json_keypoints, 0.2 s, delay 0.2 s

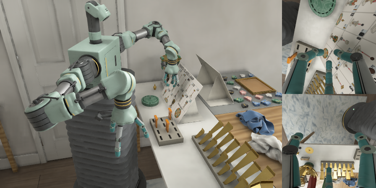R 336 -451 372, 0 0 -100, 0 100 0, 142, tips 0 -82 147, 71 41 147, -71 41 147. L 377 339 221, 0 3 -100, 10 99 3, 31, tips 0 24 147, 21 -12 146, -21 -12 146. Base. Camera 612 -1128 969, -26 83 -49, 96 28 -3
{"right": {"points": [336.0, -451.2, 492.4, 336.0, -532.2, 372.3, 336.4, -370.1, 372.4], "thumb": [0.0, -81.8, 146.7], "index": [70.8, 40.8, 146.7], "middle": [-70.7, 40.8, 146.7]}, "left": {"points": [376.5, 336.0, 341.3, 379.2, 364.7, 222.0, 374.1, 313.5, 220.7], "thumb": [0.0, 23.5, 146.6], "index": [20.7, -11.9, 146.5], "middle": [-20.6, -11.9, 146.2]}, "base": [0.0, 0.0, 0.000]}

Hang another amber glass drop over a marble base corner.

{"right": {"points": [335.6, -451.8, 492.1, 335.7, -532.7, 372.0, 336.1, -370.6, 372.3], "index": [70.7, 40.8, 146.8]}, "left": {"points": [392.3, 235.8, 294.0, 394.1, 262.1, 174.2, 391.5, 210.6, 173.9], "index": [20.8, -11.9, 146.4], "middle": [-20.0, -12.0, 146.2]}, "base": [0.0, 0.1, 0.000]}
